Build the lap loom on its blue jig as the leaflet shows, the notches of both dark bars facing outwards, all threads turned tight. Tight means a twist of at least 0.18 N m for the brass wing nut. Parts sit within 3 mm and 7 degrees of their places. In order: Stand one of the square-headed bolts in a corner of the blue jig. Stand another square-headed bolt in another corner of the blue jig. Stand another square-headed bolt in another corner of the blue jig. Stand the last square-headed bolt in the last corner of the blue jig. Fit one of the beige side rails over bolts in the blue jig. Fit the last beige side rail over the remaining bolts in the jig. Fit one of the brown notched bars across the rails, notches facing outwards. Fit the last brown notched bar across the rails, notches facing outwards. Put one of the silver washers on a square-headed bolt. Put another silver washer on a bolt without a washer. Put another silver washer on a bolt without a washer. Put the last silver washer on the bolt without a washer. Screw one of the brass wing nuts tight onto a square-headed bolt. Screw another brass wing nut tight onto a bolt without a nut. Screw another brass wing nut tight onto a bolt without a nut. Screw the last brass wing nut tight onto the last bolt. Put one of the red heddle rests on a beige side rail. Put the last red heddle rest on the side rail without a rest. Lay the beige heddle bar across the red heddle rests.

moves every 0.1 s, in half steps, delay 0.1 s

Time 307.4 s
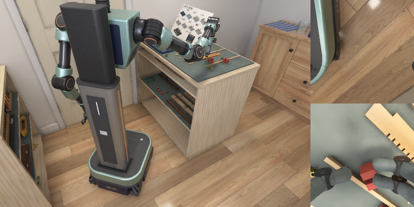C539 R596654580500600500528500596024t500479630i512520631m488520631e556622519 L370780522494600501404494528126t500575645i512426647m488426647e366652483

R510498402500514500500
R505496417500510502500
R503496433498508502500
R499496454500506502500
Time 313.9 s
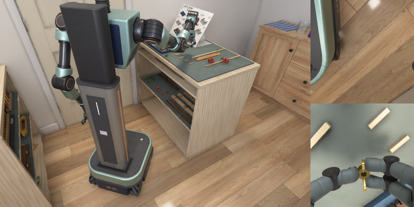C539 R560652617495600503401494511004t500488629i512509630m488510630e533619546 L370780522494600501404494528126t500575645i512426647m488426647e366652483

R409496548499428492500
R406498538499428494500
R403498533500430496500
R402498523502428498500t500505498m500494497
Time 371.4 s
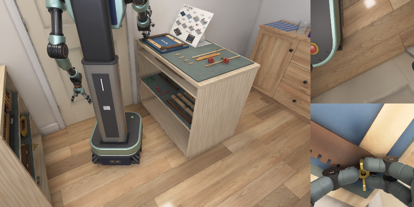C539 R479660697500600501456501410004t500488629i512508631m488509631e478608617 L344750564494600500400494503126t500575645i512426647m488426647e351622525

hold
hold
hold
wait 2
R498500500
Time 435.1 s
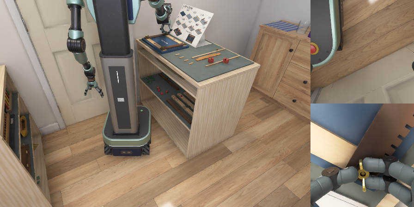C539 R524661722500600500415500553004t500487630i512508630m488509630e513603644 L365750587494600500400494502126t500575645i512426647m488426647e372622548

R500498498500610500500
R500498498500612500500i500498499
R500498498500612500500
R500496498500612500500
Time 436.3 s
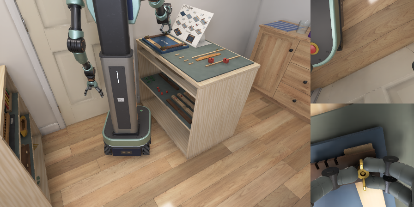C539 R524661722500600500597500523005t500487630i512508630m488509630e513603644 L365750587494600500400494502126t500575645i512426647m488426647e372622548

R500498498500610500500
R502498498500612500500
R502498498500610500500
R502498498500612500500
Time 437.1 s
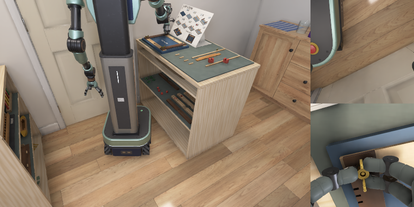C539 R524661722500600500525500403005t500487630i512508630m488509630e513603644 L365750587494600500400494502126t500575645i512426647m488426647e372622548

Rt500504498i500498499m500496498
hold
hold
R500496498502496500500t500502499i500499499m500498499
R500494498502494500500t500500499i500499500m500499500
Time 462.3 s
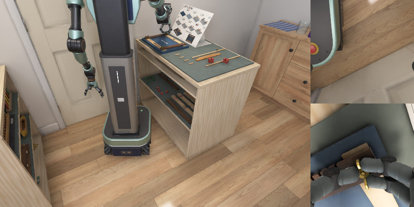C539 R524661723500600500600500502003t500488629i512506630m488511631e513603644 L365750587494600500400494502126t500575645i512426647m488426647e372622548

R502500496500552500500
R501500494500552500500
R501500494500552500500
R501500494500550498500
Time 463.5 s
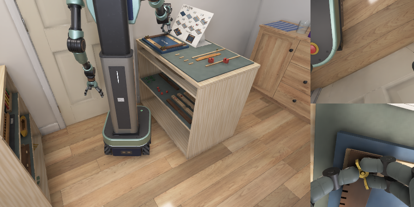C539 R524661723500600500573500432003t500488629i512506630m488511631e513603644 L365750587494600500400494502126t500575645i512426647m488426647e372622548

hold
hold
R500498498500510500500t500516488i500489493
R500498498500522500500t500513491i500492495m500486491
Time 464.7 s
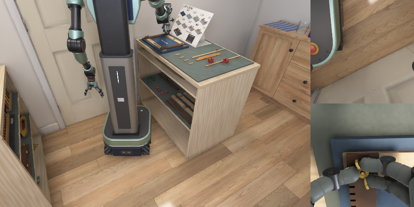C539 R524661723500600500552500414003t500488629i512505630m488511632e513603644 L365750587494600500400494502126t500575645i512426647m488426647e372622548

R500498498500508500500
R500498498500510500500
R500498498500510500500
R500498498500510498500
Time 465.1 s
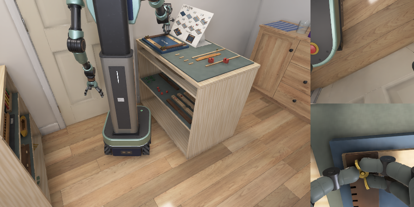C539 R524661723499600500547500411003t500488629i512505630m488511632e513603644 L365750587494600500400494502126t500575645i512426647m488426647e372622548

R500498498500508498500
R500498498500508500500
R500498498500510500500
R500498498500510500500
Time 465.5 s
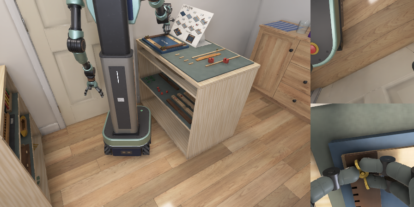C539 R524661723500600500542500409003t500488629i512505630m488511632e513603644 L365750587494600500400494502126t500575645i512426647m488426647e372622548

R500498498500510500500
R500498498500510500500
R500498498500510500500
R500498498500510500500
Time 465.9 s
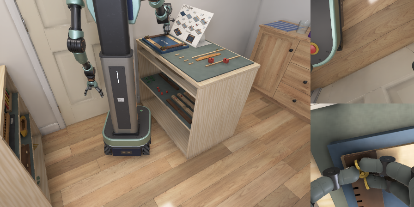C539 R524661723500600500536500407003t500488629i512505630m488511632e513603644 L365750587494600500400494502126t500575645i512426647m488426647e371622548

R500498498500508500500
R500498498500508498500
R500498498500510498500i500490494m500480486
R500498498500510500500
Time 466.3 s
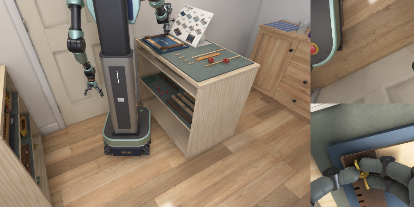C539 R524661723500600500532500405003t500488629i512505630m488511632e513603644 L365750587494600500400494502126t500575645i512426647m488426647e372622548

R500498498500510500500
R500498498500510500500
R500498498500510500500
R500498498500500500500
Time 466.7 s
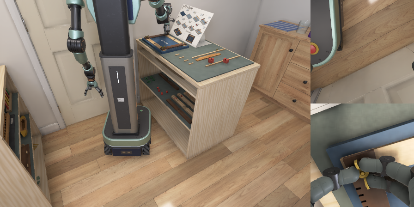C539 R524661723500600500526500403003t500488629i512505630m488511632e513603644 L365750587494600500400494502126t500575645i512426647m488426647e372622548

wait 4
Rt500517488i500491495m500481488
Rt500509495i500496498m500490494
Rt500499500i500499500m500499500
Rt500498500i500502500m500501500
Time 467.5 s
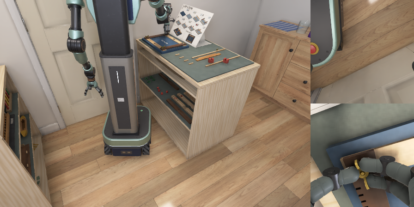C539 R524661723500600500527500404003t500488630i512505630m488511632e513603644 L365750587494600500400494502126t500575645i512426647m488426647e372622548

Rt500497500i500503500m500503500
Rt500496500i500505500m500504500
Rt500493500i500512500m500507499
Rm500505499
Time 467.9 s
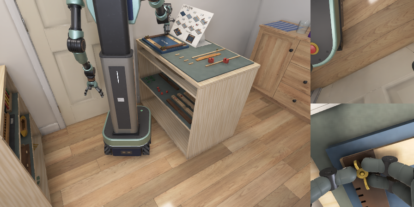C539 R524661723500600500526500404011t500484630i512508630m488515632e513603644 L365750587494600500400494502126t500575645i512426647m488426647e372622548

Rt500498500i500508501m500502499
hold
hold
R500492498t500501500
R500484498
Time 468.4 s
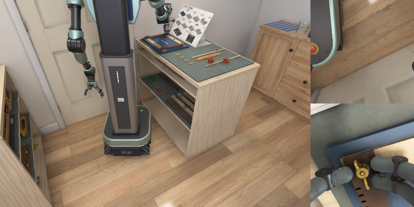C539 R524661723500600500526500404020t500480630i512518631m488518631e513603644 L365750587494600500400494502126t500575645i512426647m488426647e372622548

R500474498
R500466498
R500466498
R500472498
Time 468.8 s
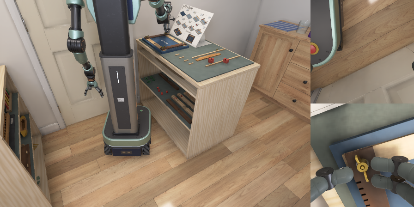C539 R524657723500600500526500404020t500481630i512518631m488518631e513603644 L365750587494600500400494502126t500575645i512426647m488426647e372622548

R500482498
R500490498
hold
hold
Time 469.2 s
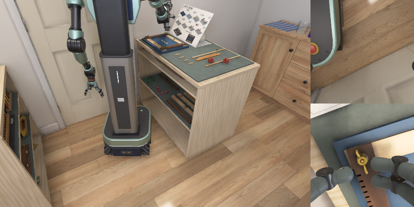C539 R524653723500600500526500404020t500481630i512518631m488518631e514602644 L365750587494600500400494502126t500575645i512426647m488426647e372622548

R500488498t500499500i500501500m500501500
R500482498
R500484498
hold
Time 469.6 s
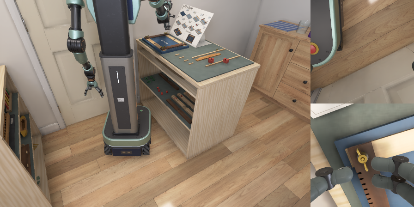C539 R524651723500600500526500404021t500480630i512518631m488519631e514602644 L365750587494600500400494502126t500575645i512426647m488426647e372622548

hold
hold
B498499501
B490495506
B479488512
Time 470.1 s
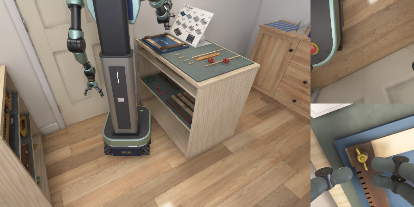C539 R524651723500600500527500404021t500480630i512519631m488519631e514602644 L365750586494600499400494502126t500575645i512426647m488426647e372622548

B468481519
B459476524
B451471530
B446468532
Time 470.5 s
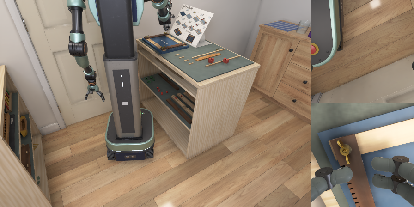C539 R523651713500600500532500405022t500480630i512519631m488519631e517602636 L372750568494600499400494496126t500575645i512426647m488426647e379622533

R500498500 B443466534
B442465535
B442465536
B446467533
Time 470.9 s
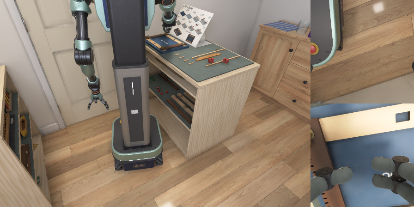C539 R523651698500600500541500409022t500480630i512519631m488519631e524602621 L387750539494600499401494487126t500575645i512426647m488426647e397622506

B451471529
B457475526
B466480521
B477486515
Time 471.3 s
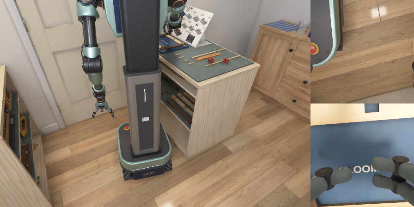C539 R524650685500600500549500413022t500480630i512519631m488519631e532602608 L402750516494600498403494479126t500575645i512426647m488426647e415622482

B489493507
hold
hold
hold
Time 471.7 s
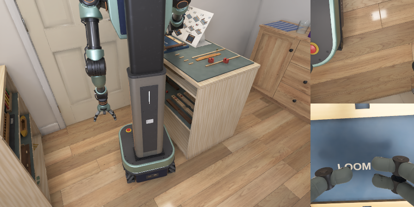C539 R525651683500600500550500414022t500480630i512519631m488519631e535602604 L406750511494600498403494477126t500575645i512426647m488426647e422622475

hold
hold
hold
hold
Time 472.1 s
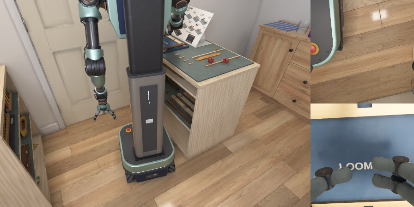C539 R524651683500600500550500414022t500480630i512519631m488519631e535602604 L405750511494600498403494477126t500575645i512426647m488426647e422622475

hold
hold
hold
R506496479500490500500
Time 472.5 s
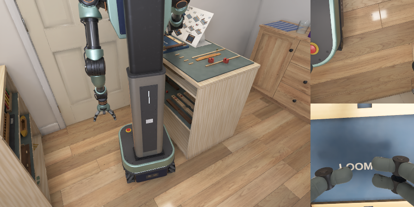C539 R524651683500600500550500414022t500480630i512519631m488519631e535602604 L405750511494600498403494477126t500575645i512426647m488426647e422622475

R512498459500480500500
R523498437500464500500
R530498424500452500500
R542498419500440500500
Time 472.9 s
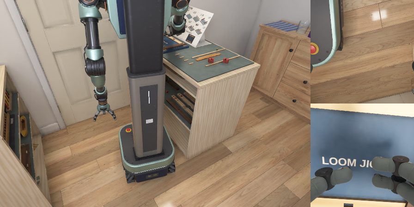C539 R528650674500600500565500424022t500480630i512519631m488519631e539608599 L405750511494600498403494477126t500575645i512426647m488426647e422622475

R550498422500436500500
R557498432498432500500
R562498441498430500500
R564498455498432500500
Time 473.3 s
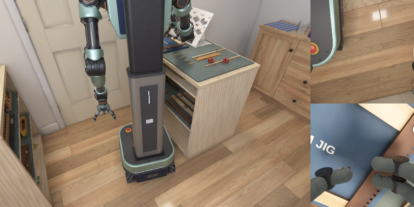C539 R538650659500600501592500461022t500480630i512519631m488519631e553615586 L405750511494600498403494477126t500575645i512426647m488426647e422622475

R568498461500432500500
R571498468500432500500
R572498474500432500500
R574498478498430500500
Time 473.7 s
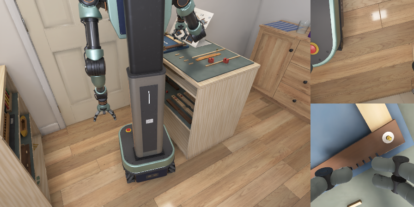C539 R552650652500600501600500508022t500480630i512519631m488519631e570612578 L405750511494600498403494477126t500575645i512426647m488426647e422622475

R575496484498432500500
R579496487500432500500
R579496489500430500500
R579498489500430500500
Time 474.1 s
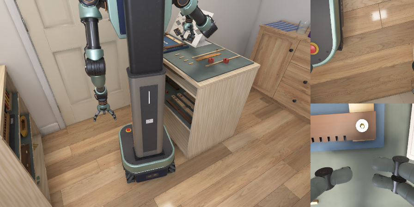C539 R568650649500600500584500554022t500480630i512519631m488519631e586602573 L405750511494600498403494477126t500575645i512426647m488426647e422622475

R578498492500430500500
R578498494500430500500
R578496496500432500500
R580496495500432500500
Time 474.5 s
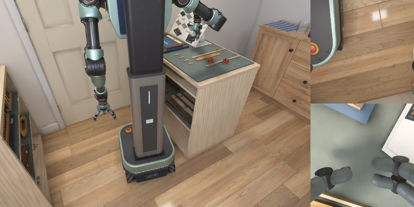C539 R584650647500600500549500587022t500480630i512519631m488519631e597590569 L405750511494600498403494477126t500575645i512426647m488426647e422622475

R580496495502430500500
R578498494502432500500
R576498494500432500500
R576496494500430500500
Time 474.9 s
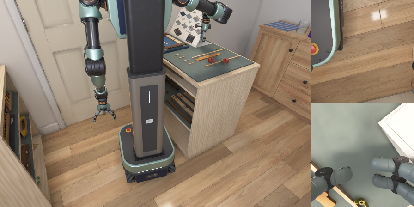C539 R600650646500600500503500600022t500480630i512519631m488519631e603579568 L405750511494600498403494477126t500575645i512426647m488426647e422622475

R578496494500430500500
R580496491500430498500
R575498490500432498500
R575496490500432498500
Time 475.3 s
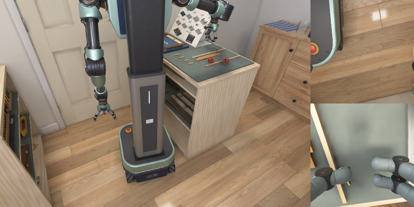C539 R617650645500600500455500590022t500480630i512519631m488519631e604575568 L405750511494600498403494477126t500575645i512426647m488426647e422622475

R567496491500436500500
R557498492500446500500
R544498493500458500500
R526498495500474498500
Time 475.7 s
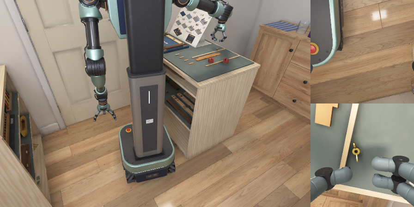C539 R630650643499600500423500564022t500480630i512519631m488519631e604576570 L405750511494600498403494477126t500575645i512426647m488426647e422622475

hold
hold
R498496498
hold
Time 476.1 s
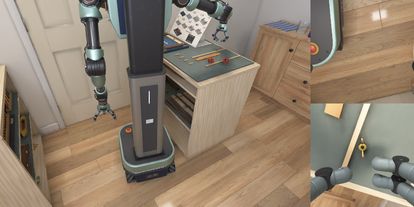C539 R632650643500600499418500558022t500480630i512519631m488519631e603577571 L405750511494600498403494477126t500575645i512426647m488426647e422622475

hold
hold
hold
R498498498
R496498498
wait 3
R500520498
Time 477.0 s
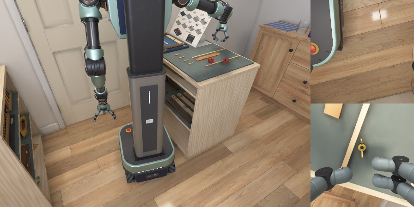C539 R632650643500600499418500558022t500480630i512519631m488519631e603576571 L405750511494600498403494477126t500575645i512426647m488426647e422622475

R500544498
R496562498
R498560500502502500500
R498552498
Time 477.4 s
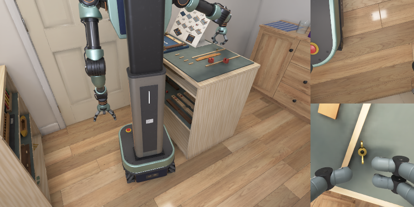C539 R632658643500600499419500558022t500480630i512519631m488519631e600582573 L405750511494600498403494477126t500575645i512426647m488426647e422622475

R498538498
R498520498
hold
hold
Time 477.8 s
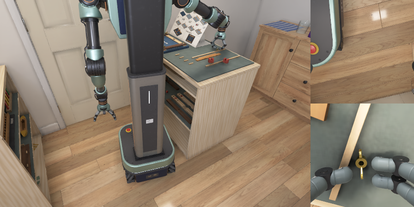C539 R632666643500600500419500559022t500480630i512519631m488519631e596587575 L405750511494600498403494477126t500575645i512426647m488426647e422622475

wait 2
Rt500505500i500496500m500495500
Ri500495500
Rt500505500i500495500m500494500
Rt500504500i500495500m500494500
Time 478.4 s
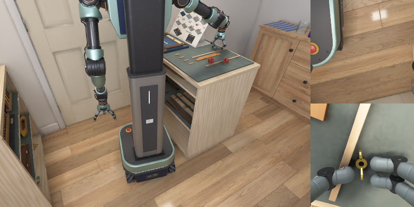C539 R632667643500600500419500559016t500483630i512516631m488516631e596587575 L405750511494600498403494477126t500575645i512426647m488426647e422622475

Ri500495500m500494500
Rt500503500i500495500m500494500
Rt500504500i500495500m500494500
Rt500504500i500495500m500495500
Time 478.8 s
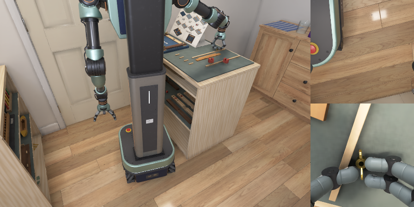C539 R632667643500600500419500559006t500487630i512510631m488509631e596587575 L405750511494600498403494477126t500575645i512426647m488426647e422622475

Rt500504500i500495500
Rt500505499m500498499
Rt500501499i500499499
Rt500502497i500499498m500496497
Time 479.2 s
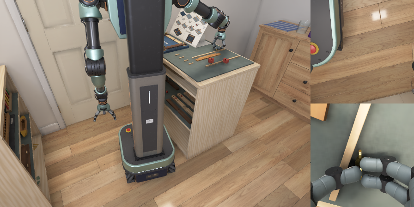C539 R632666643500600500419500559000t500491630i512505631m488506632e596587575 L405750511494600498403494477126t500575645i512426647m488426647e422622475

R498498498500498500500
R498498500500494500500t500504498i500498499m500495498
R498496500500486500500t500504498m500496499
R496496502500474500500
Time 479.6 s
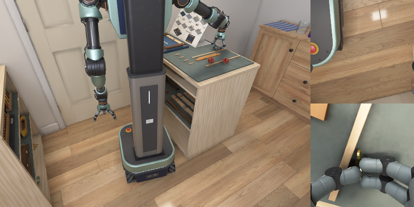C539 R632667643500600500418500557000t500490630i512505630m488505631e596588575 L405750511494600498403494477126t500575645i512426647m488426647e422622475

R494496503500464500500m500496498
R492496503500454500500
R492496505500448500500
R492498505500444500500
